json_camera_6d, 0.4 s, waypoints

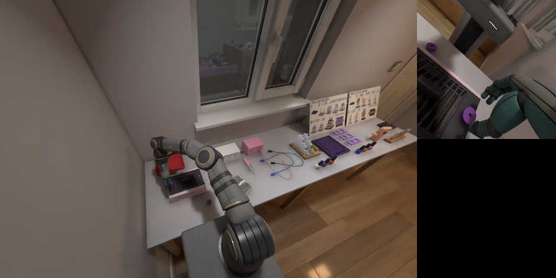R -215 225 758, 0 71 70, 21 69 -70, 41, tips 12 13 104, 20 67 106, 5 66 105. Base. Camera 819, 0 -72 -70
{"arm": {"position": [-0.215, 0.225, 0.758], "rotation": [0.978, -0.149, 0.148, 0.210, 0.685, -0.697], "gripper": 0.041, "thumb": [0.012, 0.013, 0.104], "index": [0.020, 0.067, 0.106], "middle": [0.005, 0.066, 0.105]}, "base": [0.000, 0.000, 0.000]}

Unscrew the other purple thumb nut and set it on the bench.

{"arm": {"position": [-0.215, 0.248, 0.781], "rotation": [0.975, -0.156, 0.160, 0.224, 0.683, -0.696], "gripper": 0.033, "thumb": [0.013, 0.018, 0.104], "index": [0.020, 0.062, 0.105], "middle": [0.005, 0.061, 0.105]}, "base": [0.000, 0.000, 0.000]}
